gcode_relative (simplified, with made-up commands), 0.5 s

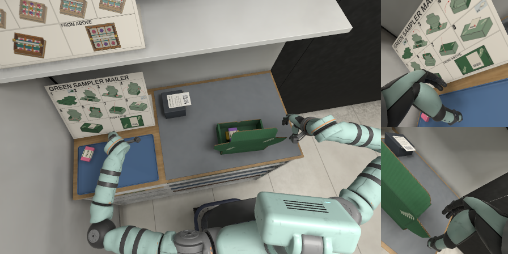R 409 -221 246, -14 1 -99, 99 -2 -14, 55, tips 13 6 105, 18 73 105, 3 73 105. L 528 481 115, 0 -1 -100, -85 -52 0, 57, tips 13 -4 105, 18 -74 105, 3 -75 105. Base. Camera 164 220 1060, 37 -7 -93, -18 -98 0

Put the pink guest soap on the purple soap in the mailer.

T1 G91 G1 X0.0 Y0.0 Z0.0 A0.0 B0.0 C0.0 S55.1
T2 G91 G1 X5.4 Y130.6 Z-16.4 A0.0 B-0.1 C32.3 S57.8
